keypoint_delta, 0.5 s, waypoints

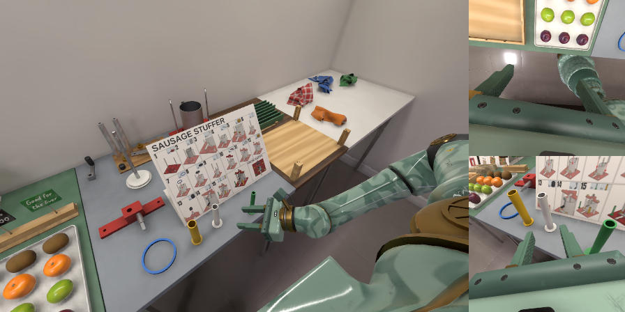R 29 532 286, -87 42 26, 28 0 96, 45. L -511 282 -79, 0 100 1, 87 0 49, 110. Base. Camera 625, 0 69 72, 100 0 0

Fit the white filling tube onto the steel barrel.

R476527482492479524503479521 L500500501500500499500499498 B500500499
